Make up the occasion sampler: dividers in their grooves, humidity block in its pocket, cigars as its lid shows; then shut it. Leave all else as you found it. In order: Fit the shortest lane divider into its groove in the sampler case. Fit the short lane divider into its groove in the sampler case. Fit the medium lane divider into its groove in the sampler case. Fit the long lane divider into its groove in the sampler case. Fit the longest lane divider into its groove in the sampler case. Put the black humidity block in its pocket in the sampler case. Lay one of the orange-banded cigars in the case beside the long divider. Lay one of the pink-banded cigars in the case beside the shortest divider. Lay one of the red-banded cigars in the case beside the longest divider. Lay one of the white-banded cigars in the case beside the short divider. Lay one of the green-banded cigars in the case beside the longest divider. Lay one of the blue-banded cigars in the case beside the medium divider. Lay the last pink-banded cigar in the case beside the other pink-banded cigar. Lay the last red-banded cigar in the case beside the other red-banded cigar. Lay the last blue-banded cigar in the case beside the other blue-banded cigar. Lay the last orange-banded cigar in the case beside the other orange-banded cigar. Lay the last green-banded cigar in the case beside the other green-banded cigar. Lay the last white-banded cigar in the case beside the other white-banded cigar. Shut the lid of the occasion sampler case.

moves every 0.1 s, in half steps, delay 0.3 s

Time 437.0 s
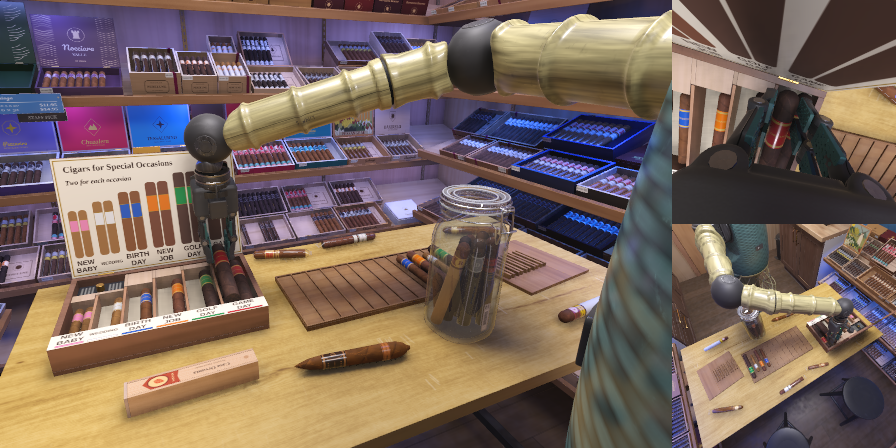C521 R440593443494599514591500541029e559501433

hold
hold
hold
hold
hold
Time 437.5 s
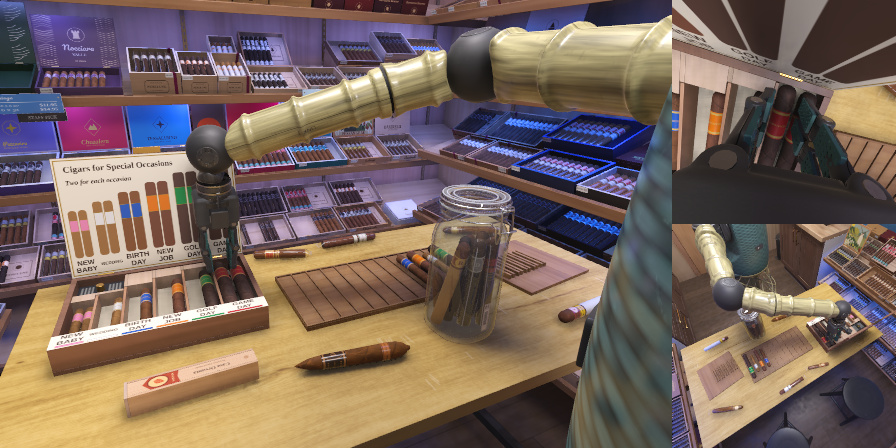C521 R440597442493599514591500540033e559504433

hold
R503480501
R510464502
R538462508499500498500
R571476514498500494497
R591488520496500495497
R600498521496500495500
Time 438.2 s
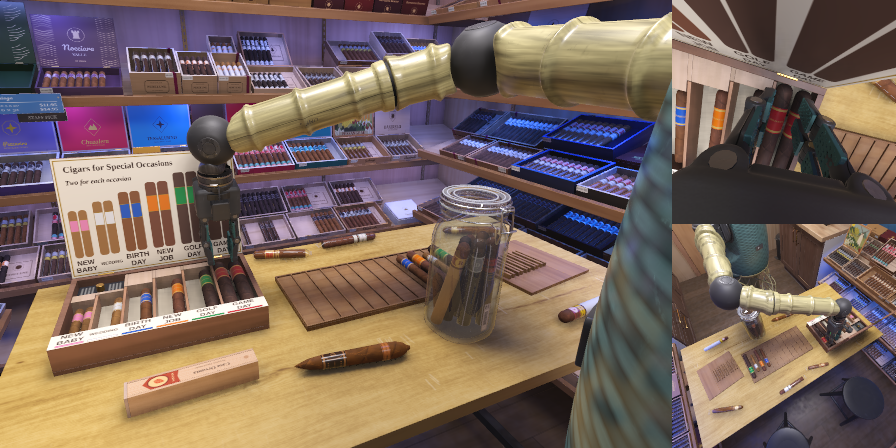C521 R442592442493599514591500541033e560502433

R604504519497500493500e590498514
R602504520497500493500e587504511
R603504522497500493500
R603504522496500495500
R602502520496500495497
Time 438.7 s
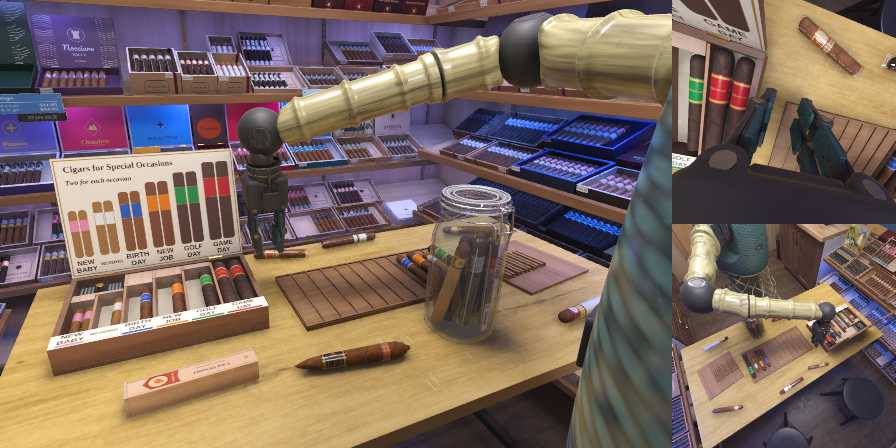C521 R469590448499599511591496541030e586499438

R602504520497500493500
R602504520497500493500
R602504520497500493500
R603502522498500494500e582504489
R602502520498500494500e585508486
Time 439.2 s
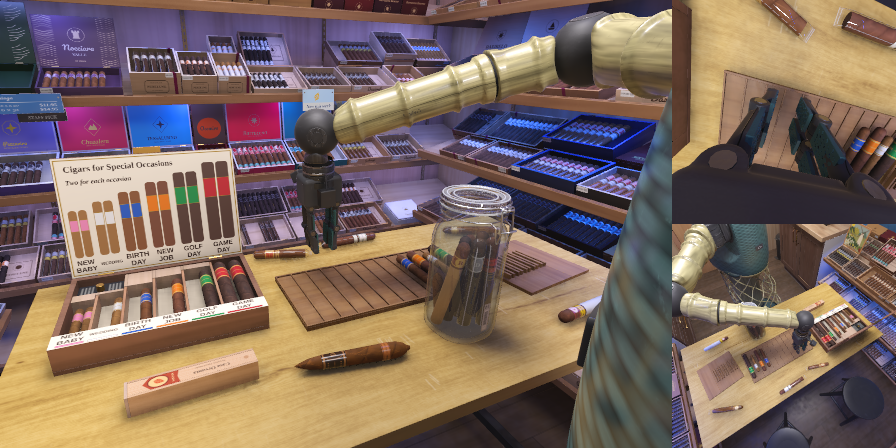C521 R494591454503600509591494541027e605497439

R602504520497502493500e580506484
R599504519497500493497e575504482
R595508519498500494500e574508480
R586512518498500494500
R559524512
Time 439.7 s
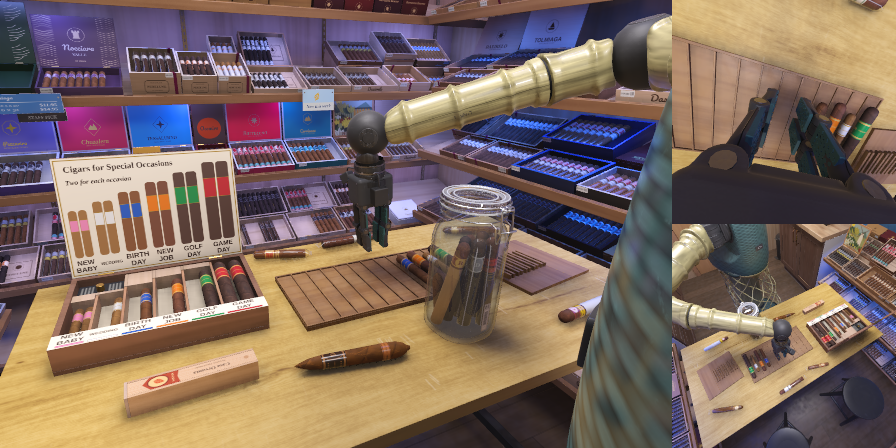C521 R522592460508599507591490541027e628498435

R528532505
R509522501499500498500
hold
hold
hold
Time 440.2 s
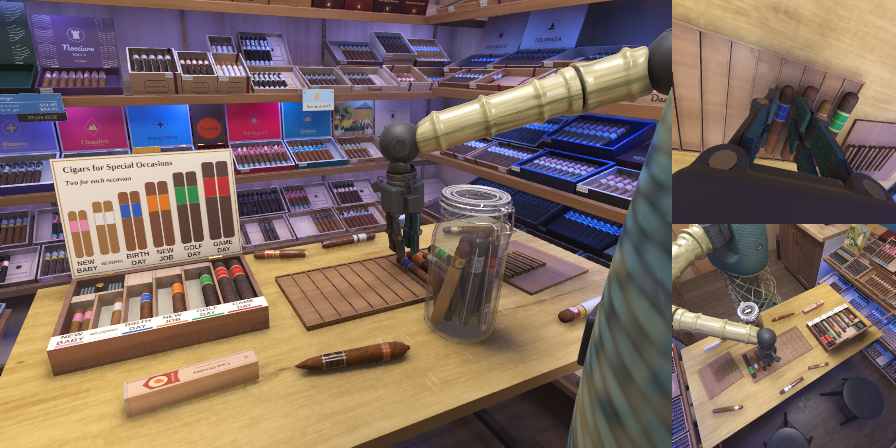C521 R538599464511599505590488541024e642501432

hold
hold
hold
R497498497
hold
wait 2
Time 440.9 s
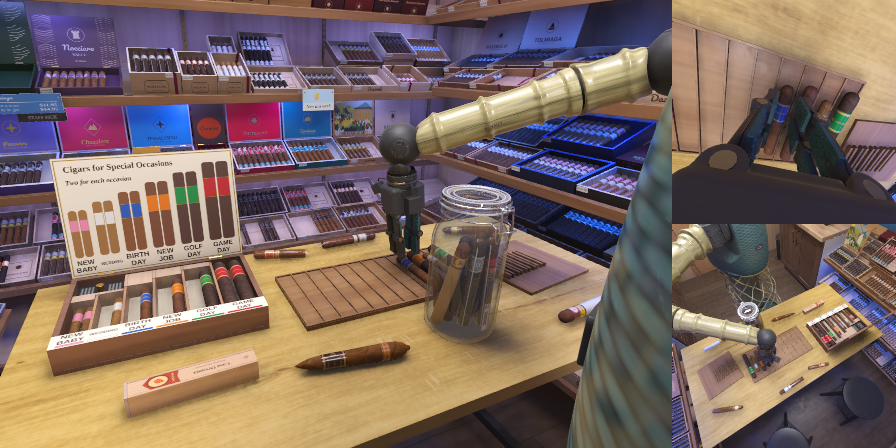C521 R538598464511599505590488541024e641501432

R503514501
R503528501
R503532501
R502526499
R499514498
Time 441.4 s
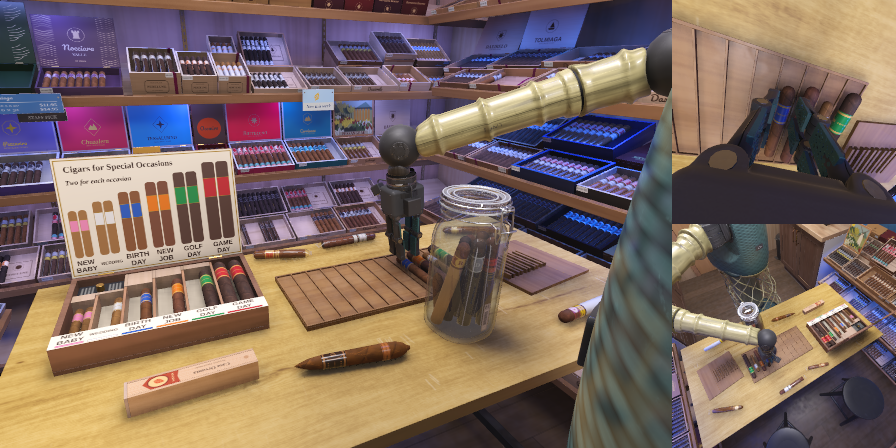C521 R538600464511599505590488541024e641501432

R497504497499500503500
R499504498494500511500
R503508501491500521500
R504506500494500518500
R502500499497500508500
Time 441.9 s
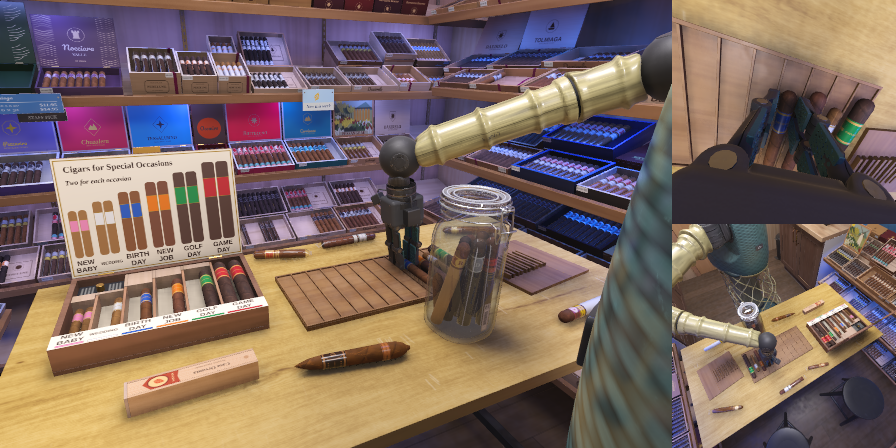C521 R538605464508600503591492542024e641503432

hold
R497498499500500500493
hold
hold
hold
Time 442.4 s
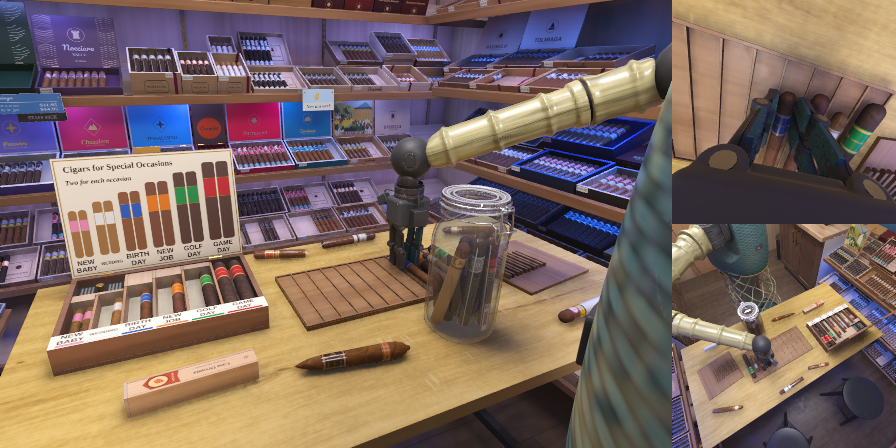C521 R538606464500600500591500542024e646504430

R499496498
R499480498500500500496
R497460499
R492440497
R482430493502500499500e504488498
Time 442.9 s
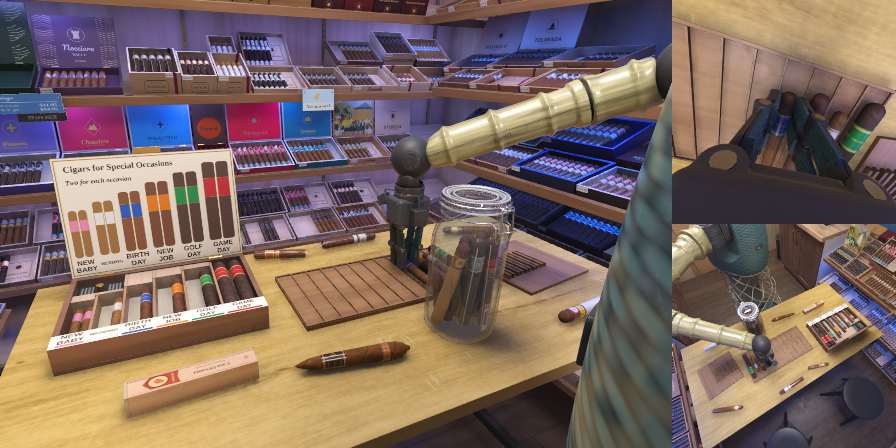C521 R539605464500600500591500542020e646504430

R454438483e482488508
R428458474504500500500e453484517
R406478468505500502500
R400490464505500502500
R399494462506500504500
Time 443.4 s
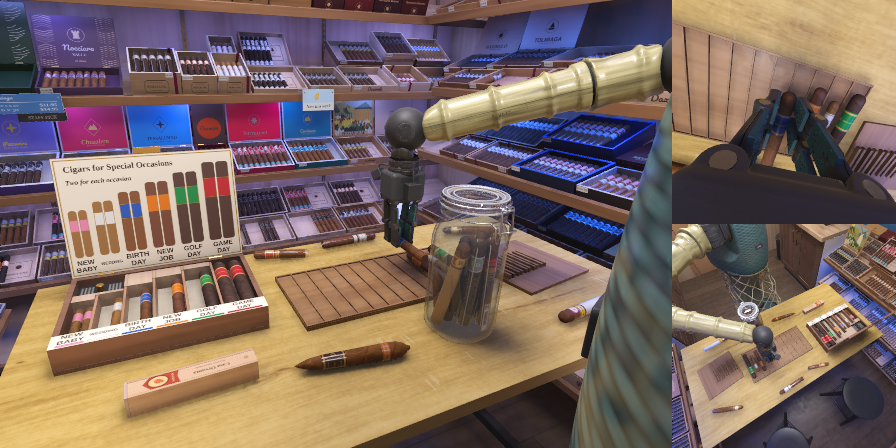C521 R530590461499600502591500542020e642500431

R399496462506500504500
R399496462506502504500
R400496464508502503500e415496514
R400494464508500503500e411500511
R400494464506500504500e408500508
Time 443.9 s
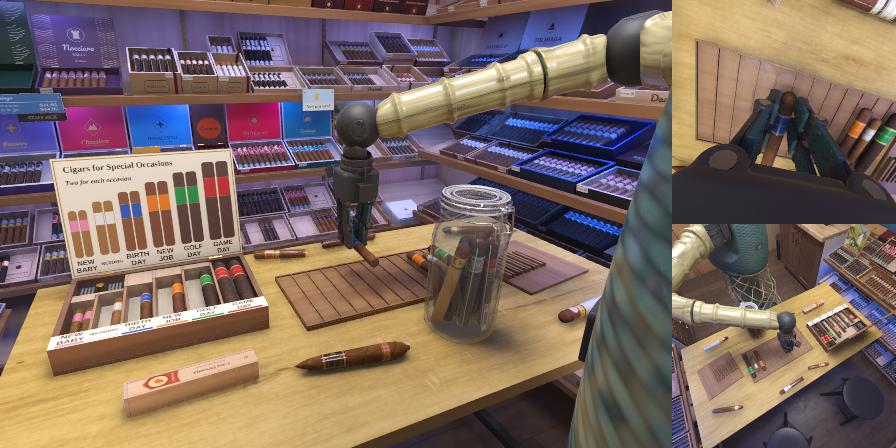C521 R506588452497600506591500541020e625497436

R400494464506500504500e406496505
R399494462506500504500e405498501
R399494462506500504500
R400494464508500503500
R400494464508500503500
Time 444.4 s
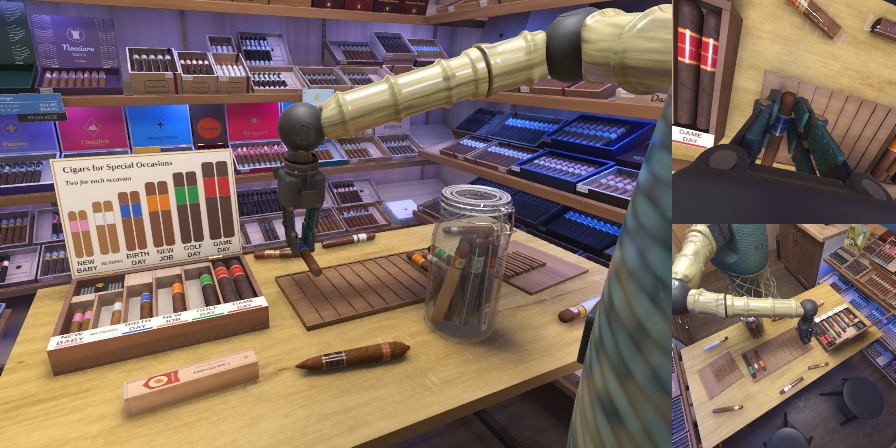C521 R479587442495599512591500541020e600496439

R400494464506500504500
R400494464506500504500e408504482
R400496464506500504500e406508479
R399496462506500504500e407504474
R399494462508500503500e407504470
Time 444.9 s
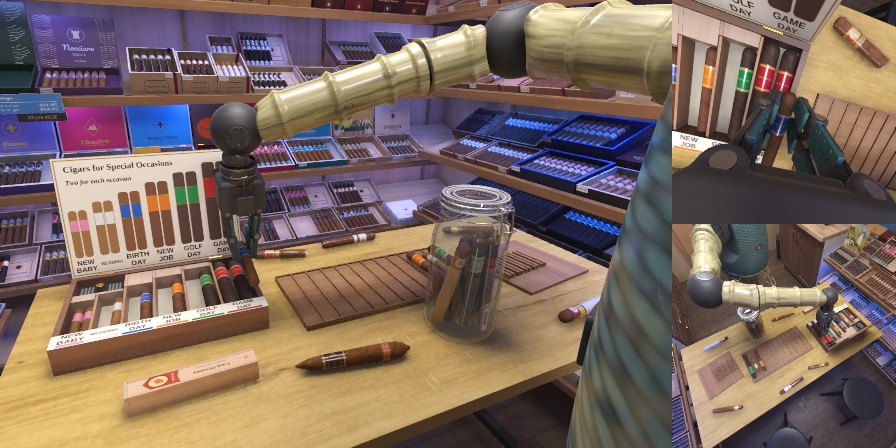C521 R449586431492598518592500540020e568495435

R402494463508500503500
R402496463506500504500
R404496467506500504500
R411498468506500504500
R433508476506500504500
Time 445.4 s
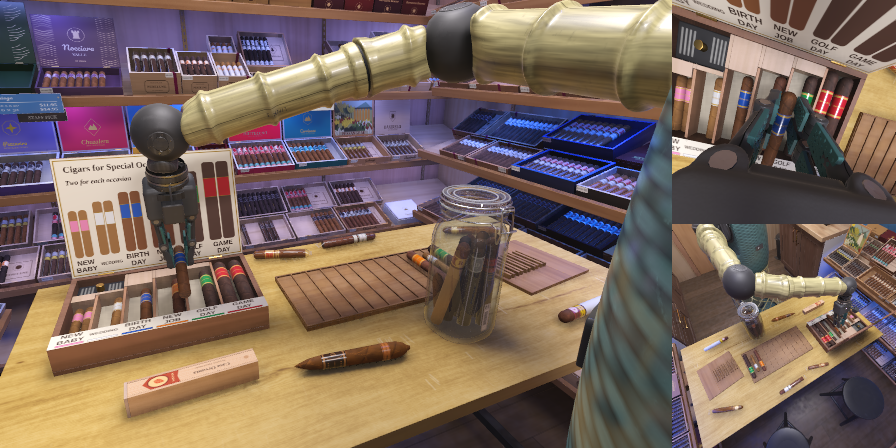C521 R425585421490597523592500540020e547496428

R461516484
R484514494
R496504500
hold
hold
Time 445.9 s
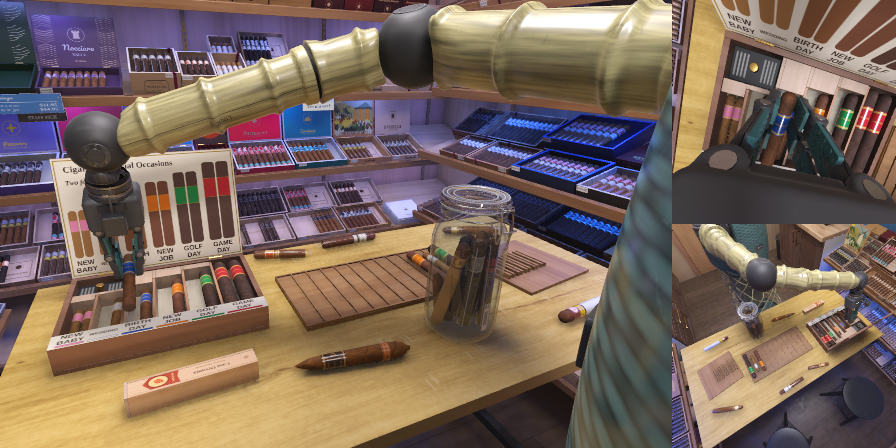C521 R407587414488596527592500540020e529498418

hold
hold
R502500499
R503500501
hold
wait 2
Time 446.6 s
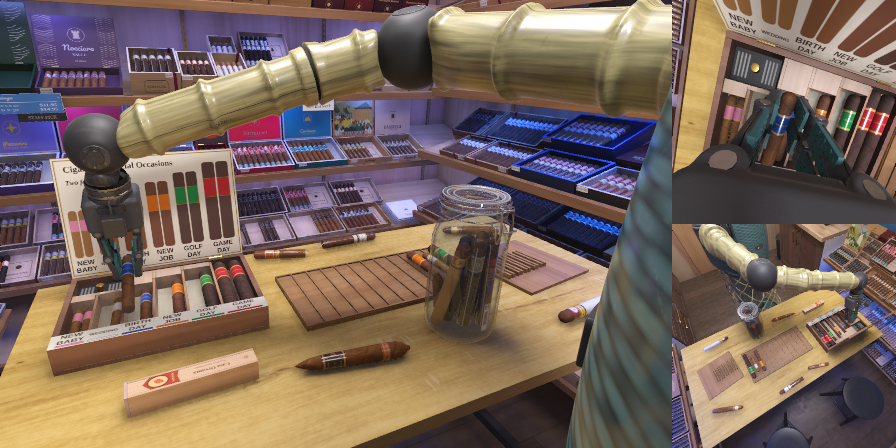C521 R407587415488596527592500540020e528499418

R501514497
R500526496
R500534496502500499500
R501532497e497522499
R503528497
R503522497500500500510
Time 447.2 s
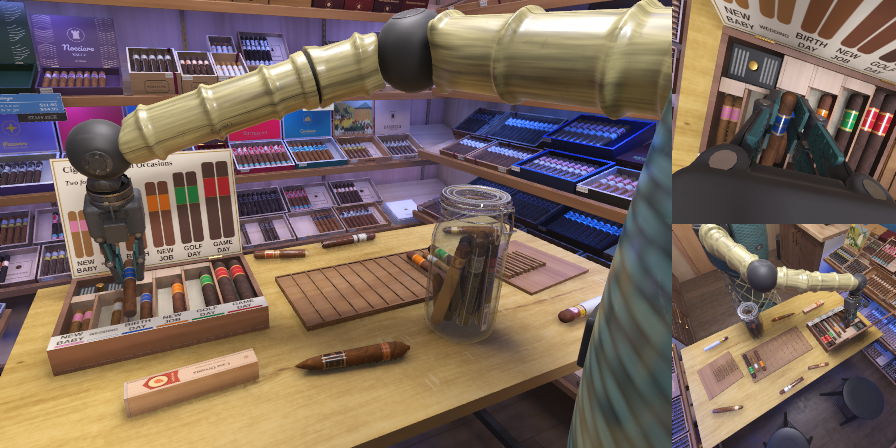C521 R407590414488596527592500540020e528500418

R501512497500500500505
hold
hold
hold
hold
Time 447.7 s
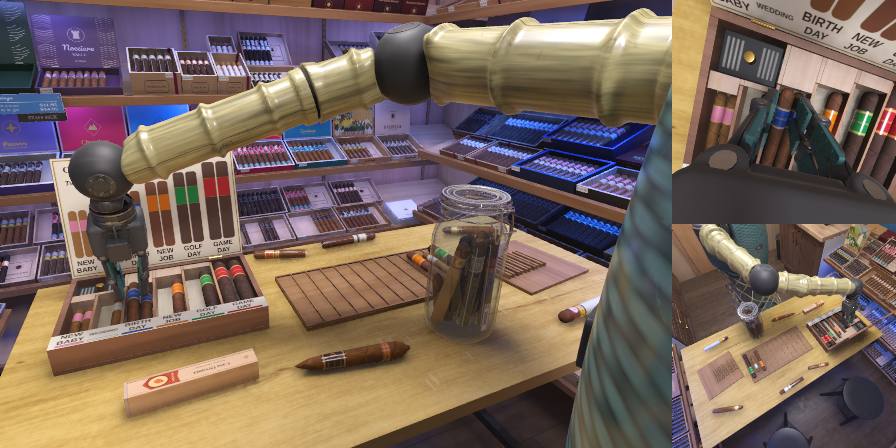C521 R408597414488595528592500540026e527504418

R504478500
R512460504
R544460516497500499500
R579478528494500496500
R599492539494500496500
R606500540495500493500e592494544
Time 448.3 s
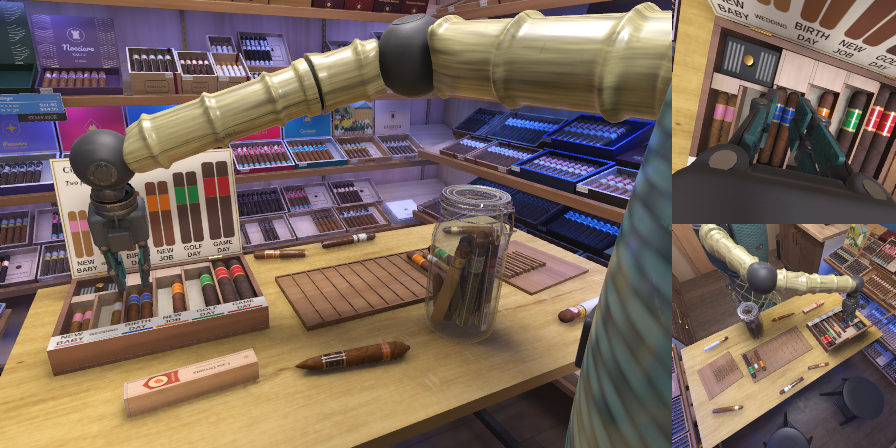C521 R410591414488595528592500540025e529501419

R608504539495500493500
R608504539493500494500
R608504541493500494500
R608504541495500493500
R608504539495500493500e596502523
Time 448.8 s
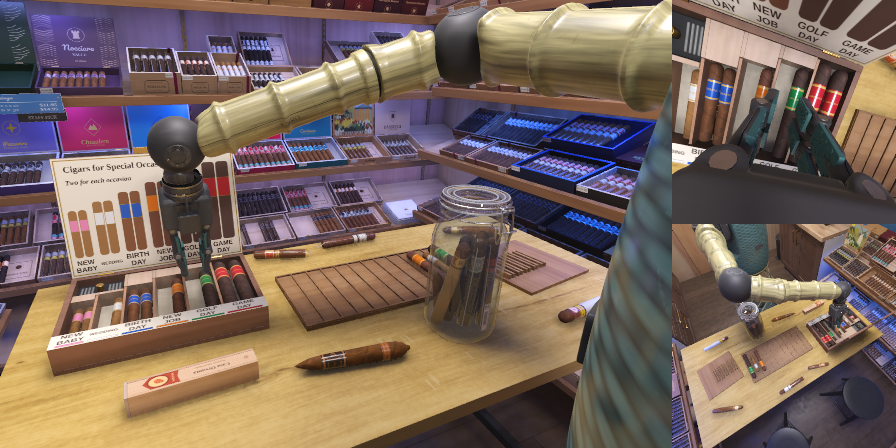C521 R439590426492597523592498540025e557497432

R608504539493502494500
R608504541492502492500
R607502542494500492500
R606504540495500493500
R608504539495500493500e597504503
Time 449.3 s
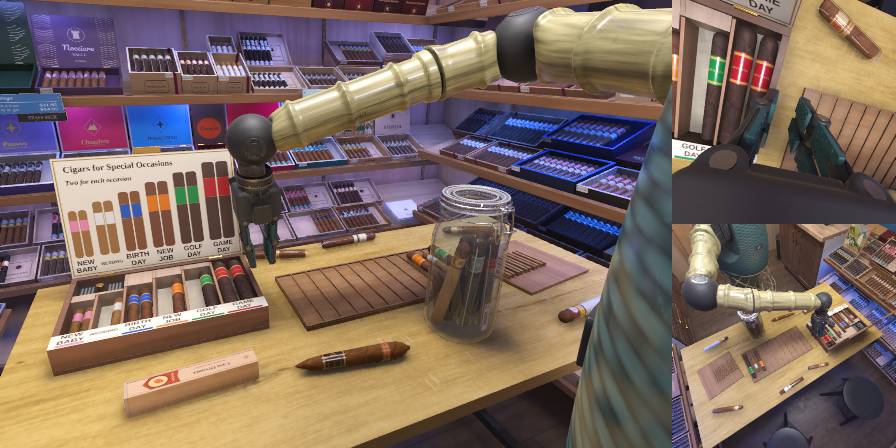C521 R465590436497598518592496539025e578496437

R608502539495500493500e595508499
R606504540493500494500
R604502541493500494500
R605502538495500493500
R605502538495500493500
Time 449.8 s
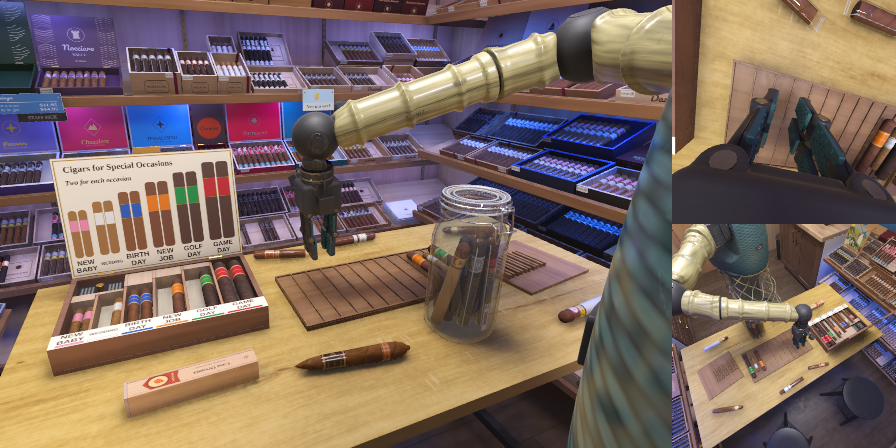C521 R494591448502599514591493540025e604496439

R606502540495500493500e588512483
R606502540495500493500
R605504538495502493500
R601504538496502495500
R593510535496500495500
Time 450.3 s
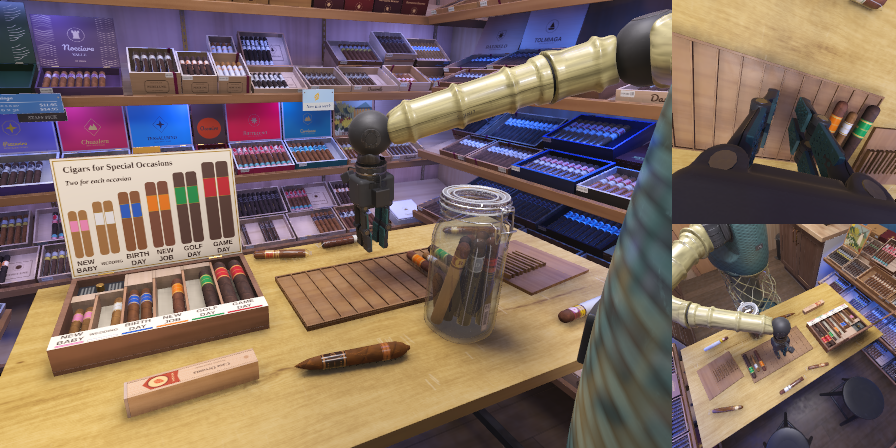C521 R525592460507599508591490541025e634497434

R566524522
R535532511498500496500
R512524504
hold
hold
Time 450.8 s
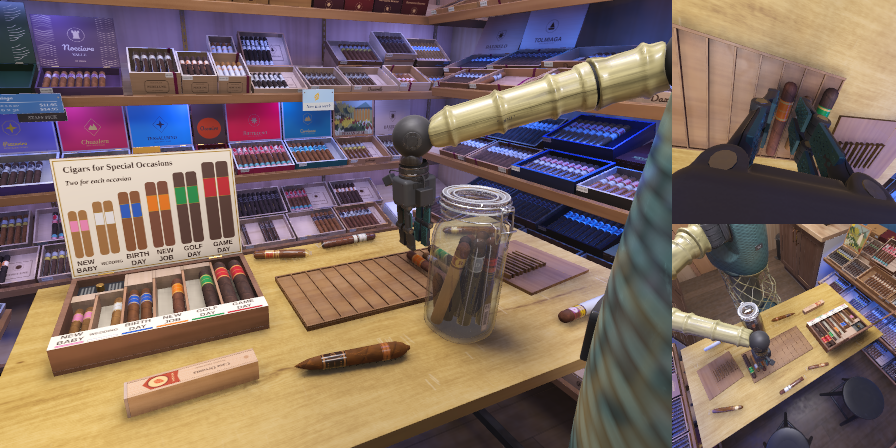C521 R545596468510599505591489541025e647499430

hold
hold
hold
R497498499
R497498497
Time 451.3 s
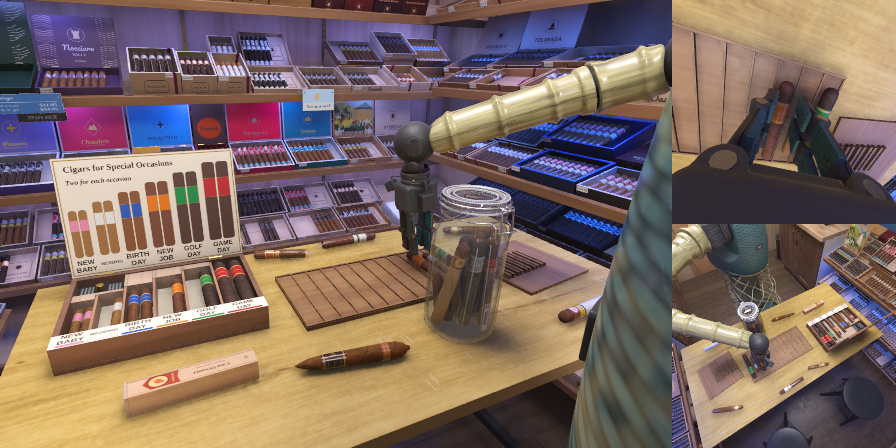C521 R546598468511599505591488541025e647500430

hold
hold
hold
R500514504
R499530507500498500500
R500536506
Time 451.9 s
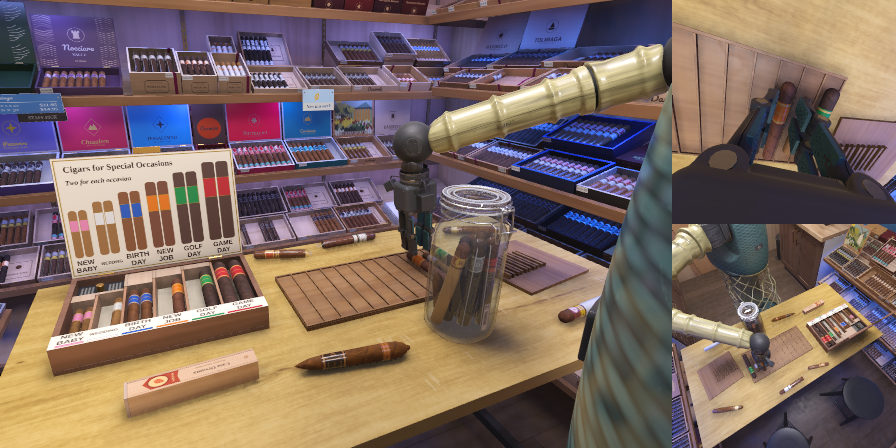C521 R546598468511599505591488541025e647500430

R502528504e496514502
R502516499
hold
R499498498500500500494
hold
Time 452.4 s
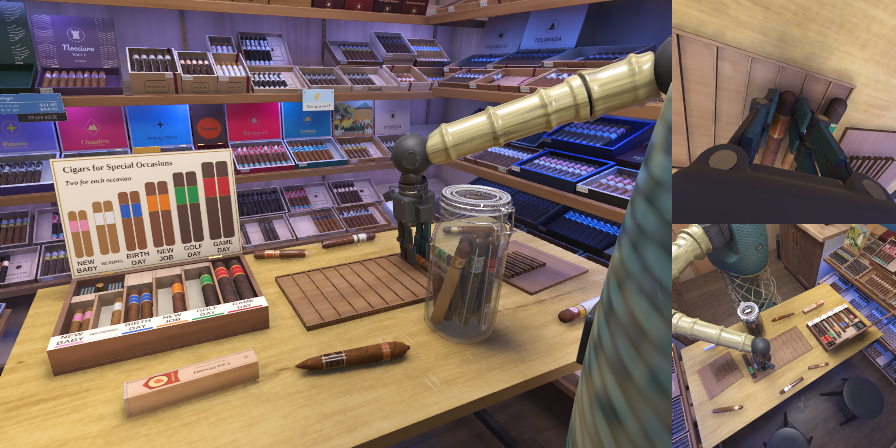C521 R546606470511599505590488542025e645502431

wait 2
R500496500500500500496
R497478499
R495456498
R489436494
R475426491503500501500
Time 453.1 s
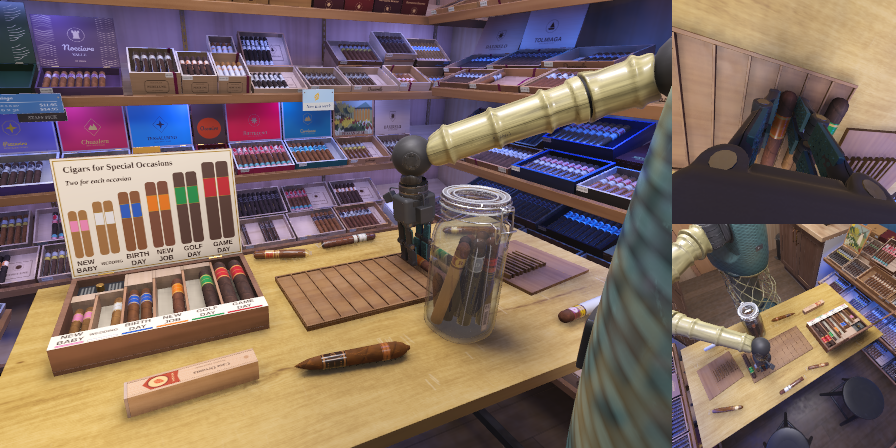C521 R546605470511599505590488542023e645502431

R447440481
R419462471501500502500e449490519
R399482466503500503500e429490523
R397494465504500505500e425492523
R396494463504500505500
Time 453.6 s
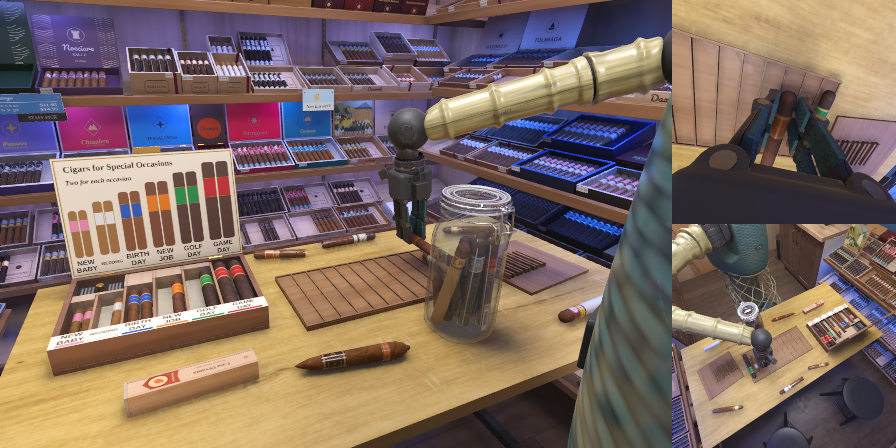C521 R538590466510599506590489541023e641497432

R394494464503500507500
R393496462505500507500
R394496464504500505500
R396496463504500505500e415498510
R396496463502500506500e412502507
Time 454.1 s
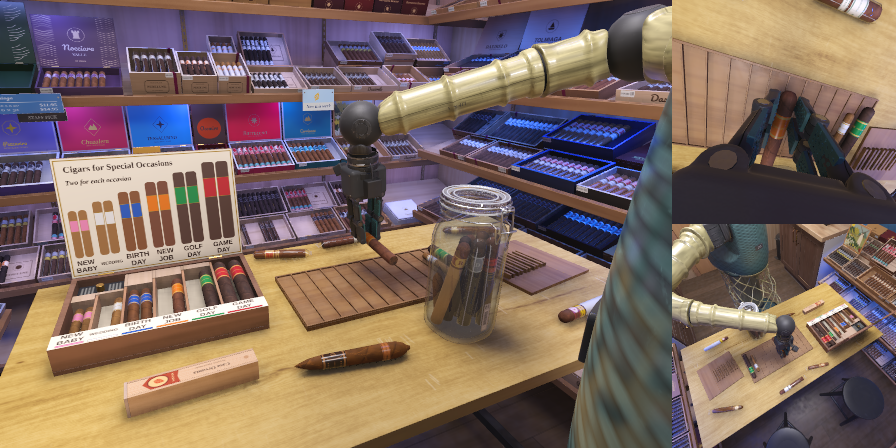C521 R510588457506599509591491541023e618494437

R396496463503500507500e415500503
R394494464505500507500e407500500
R394494464504500505500e410502497
R394494464504500505500
R396496463505500507500
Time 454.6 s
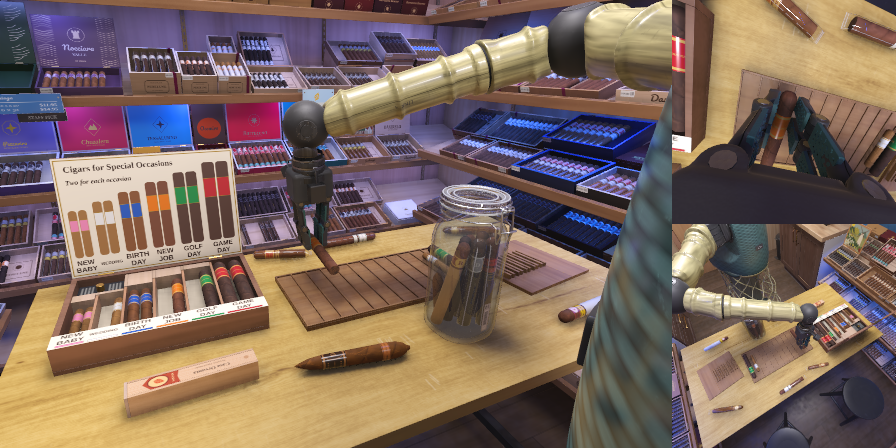C521 R484587448502599512591493540023e598494438

R396496463505500507500
R396494463504500505500
R394494464504500505500e411510479
R396496463505500507500
R396498463503500507500
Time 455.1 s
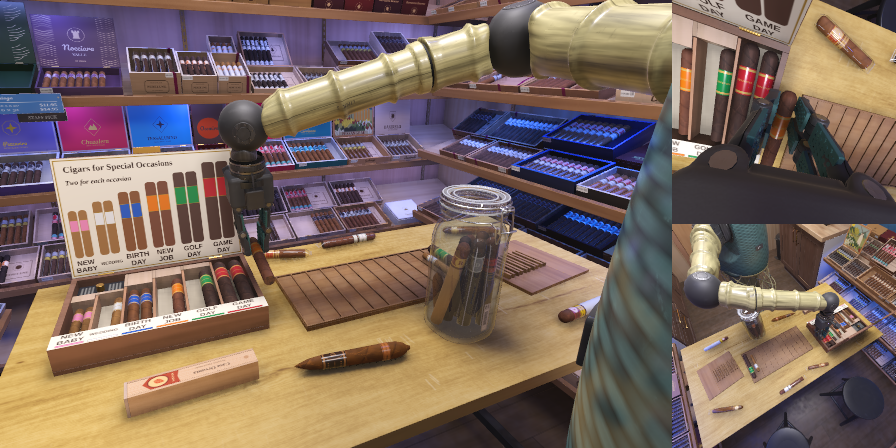C521 R456586438498599515592496540023e572494436

R398496465503500507500
R406498468504500505500
R429508476
R456518484503500503500
R481514495
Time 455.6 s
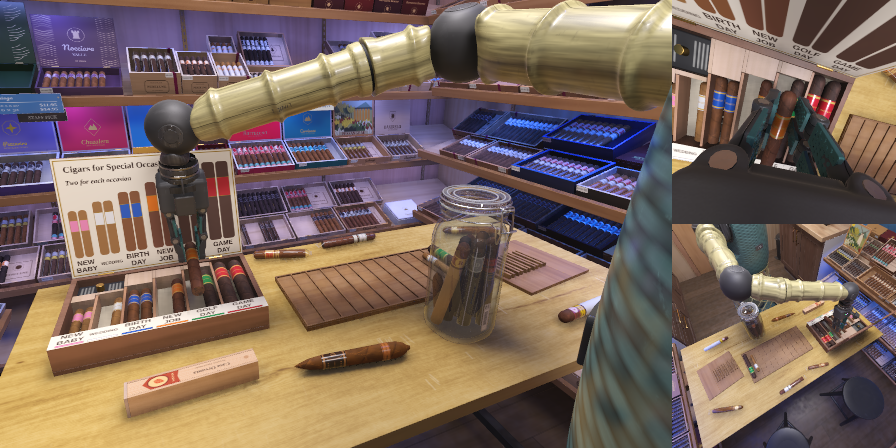C521 R425585427493598518592499539023e543496426

hold
hold
hold
hold
hold
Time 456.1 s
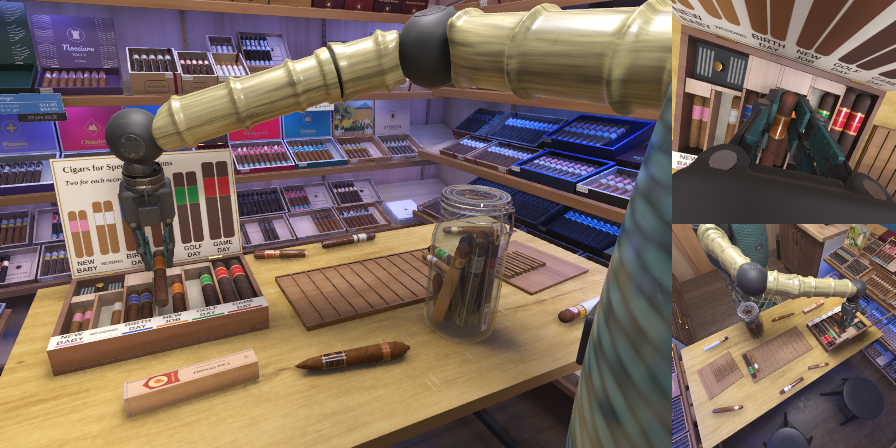C521 R417587424492598520592500539023e537498423

R502500499
R504500500
hold
R500500500
hold
hold
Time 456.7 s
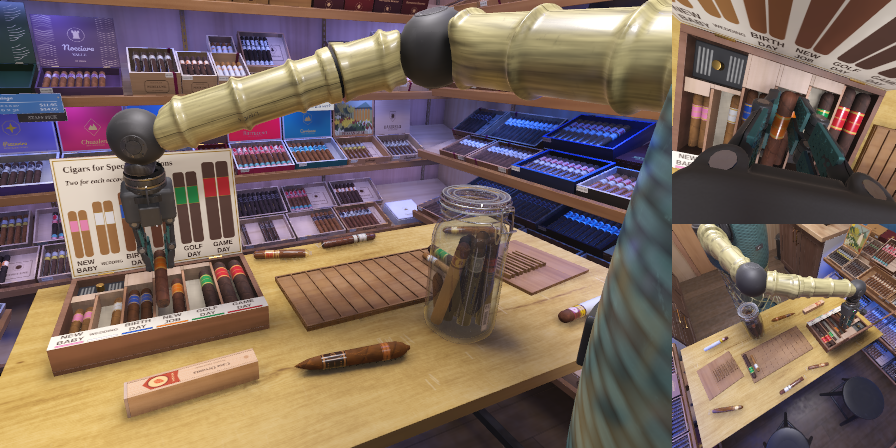C521 R417588424492598520592500539023e538498424

R499512498
R498526496500498500500
R500534496
R500532496
R502526495
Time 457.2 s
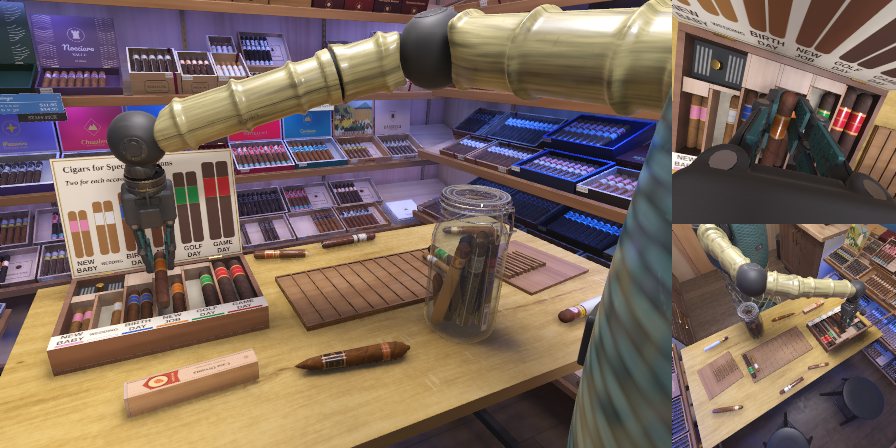C521 R417589424492598520592500540023e537499423

R502520495500500500510
R501510497500500500505
hold
hold
R499500498
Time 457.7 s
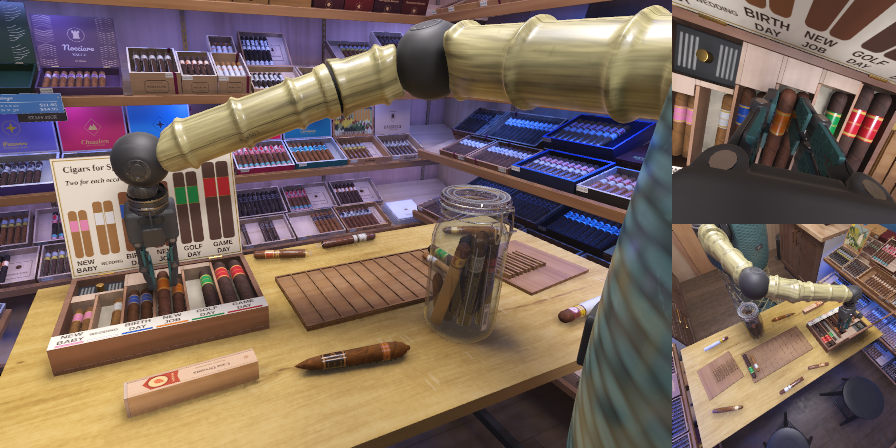C521 R418597423492598520592500540028e536503423

hold
hold
hold
R504478500
R512460504498500501500e522484510
R541462515e549482523
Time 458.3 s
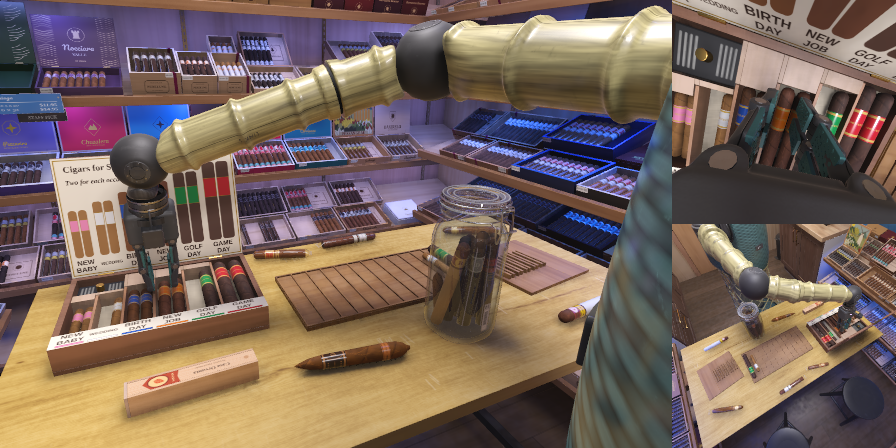C521 R417597423492598520592500540028e536503423

R575478529496500500500e577486535
R596490538494498500500
R603498539494498500500
R603502539496500500500
R603502539496500500500
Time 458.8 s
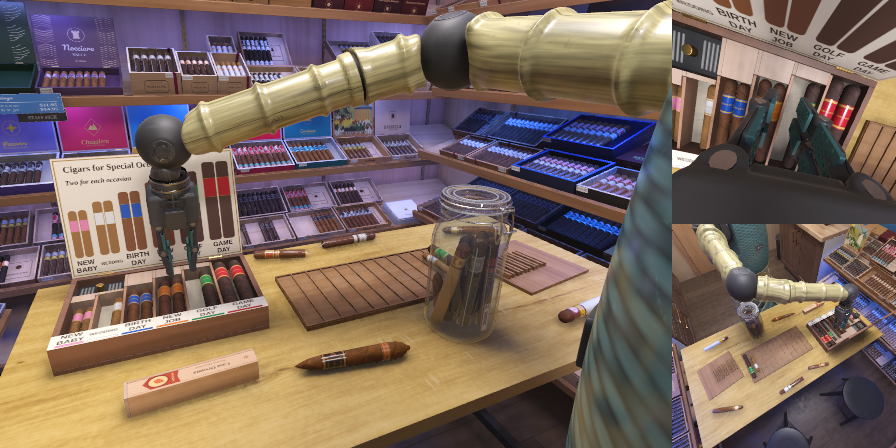C521 R429590427491598518591501540028e546499428

R603504539493500499500e603504524
R605504538493500499500e605504519
R603504539494500500500e606504514
R603502539496500500500e602506509
R602500537495498498500
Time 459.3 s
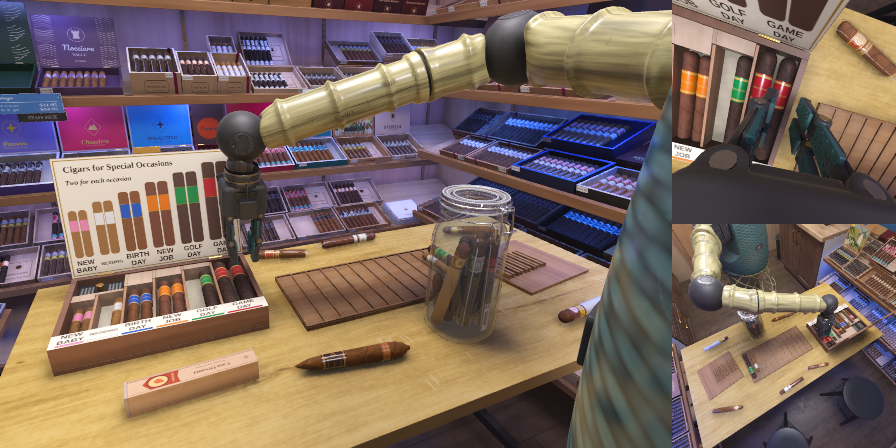C521 R459590439490599513591504541028e580498437

R602502537493498499500
R602502537494500500500
R603504539496500500500
R602502537496500500500e595510488
R602502537496500500500e593512485
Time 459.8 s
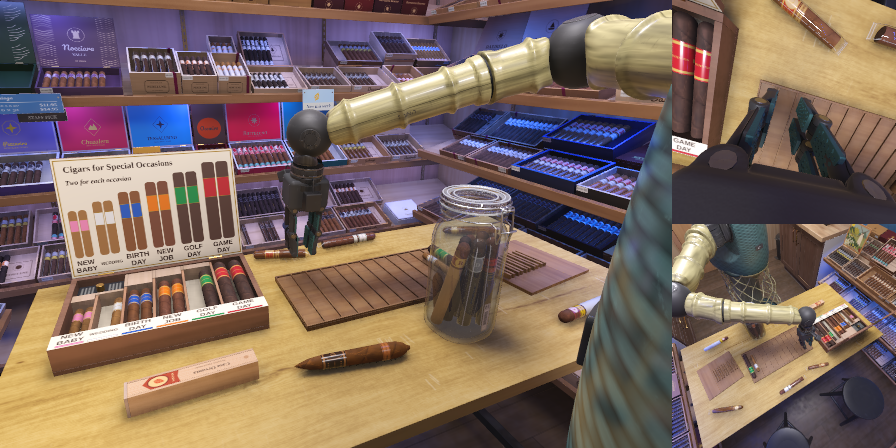C521 R487591450489599508591507541028e608498439

R602502537493500499500e592510481
R603502539
R601502540496498500500
R601502538494498500500
R602500537494500500500
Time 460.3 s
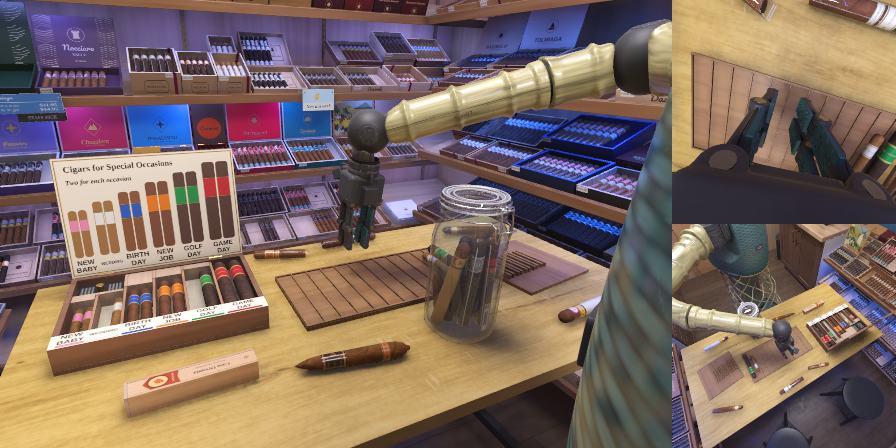C521 R515592461489599503591508541028e634501434

R602502537496500500500
R602502537496500500500
R601502538495500498500
R597506535495498498500
R589512532496498500500
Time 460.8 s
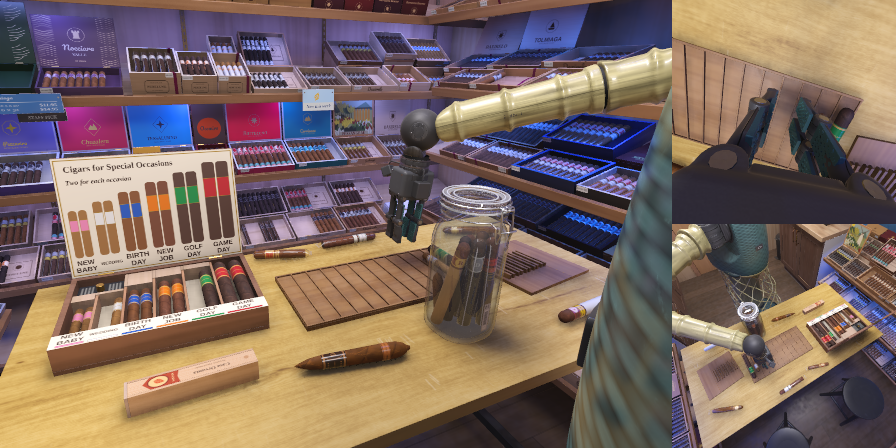C521 R542593472488599498590511542028e655502426

R563524521
R533530512
R509522505
hold
R498498496
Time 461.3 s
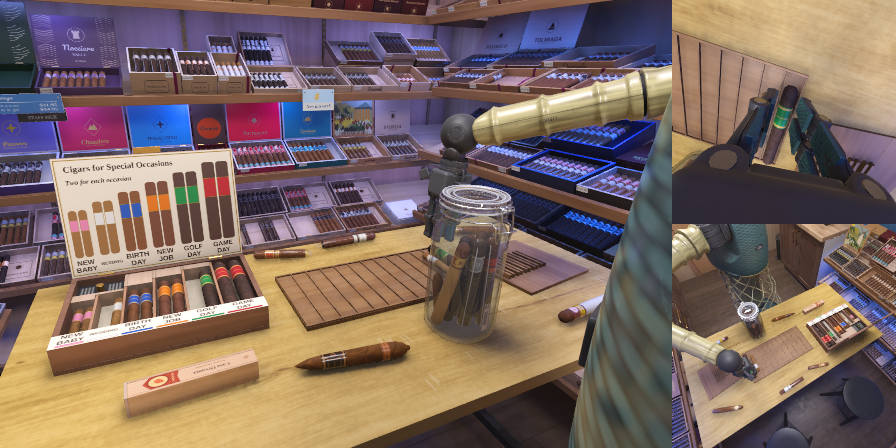C521 R562598480488599495590513542028e666505421

hold
hold
hold
R500500500
R497500499
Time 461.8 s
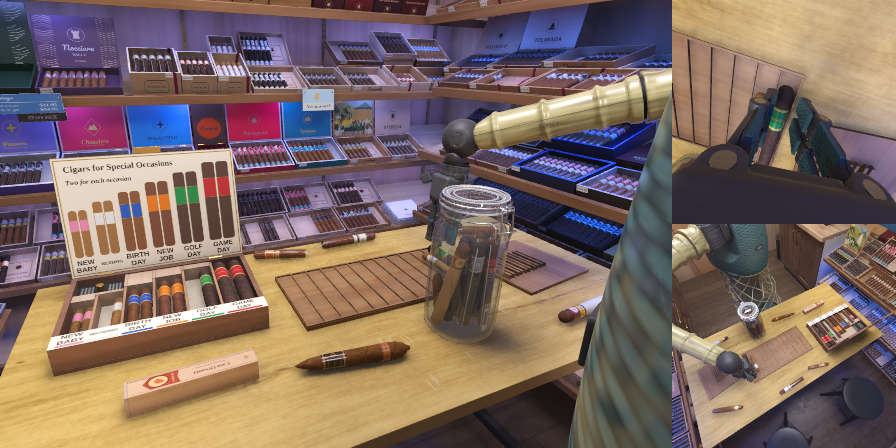C521 R562598480489599495590512542028e666505421

hold
hold
hold
hold
R498514496500502500500e497510503
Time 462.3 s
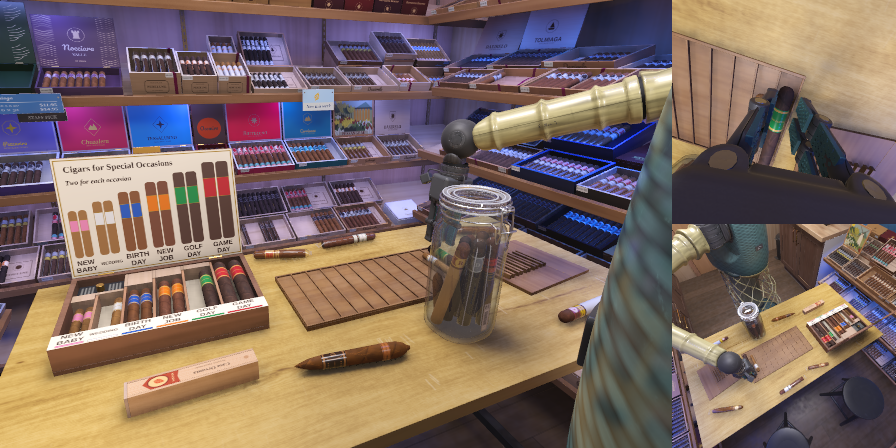C521 R562599480489599495590512542028e665505421

R496528495e495514504
R496532495500502500500
R495526498
R497514497
hold
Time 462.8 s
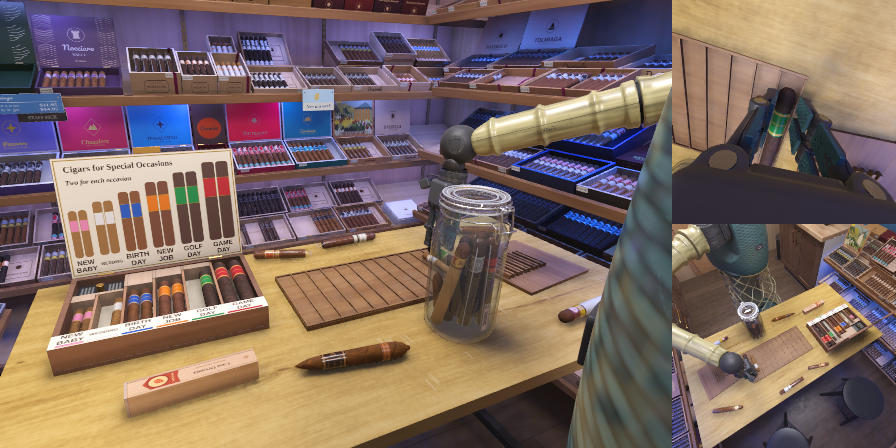C521 R562603479489599495590512541028e665506421

hold
R500498500500500500494
hold
hold
hold
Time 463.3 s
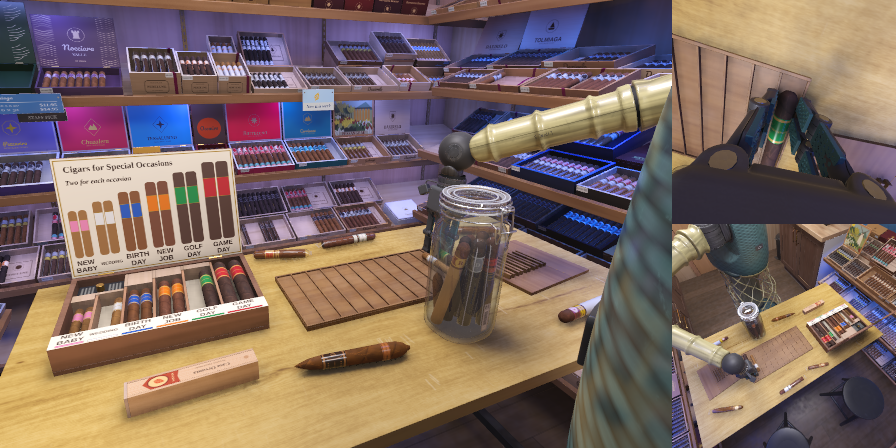C521 R561605479489599495590512541025e664507422

R499496498500500500495
R501480497
R499460498
R495438498
R482426494
R454438484502500499500
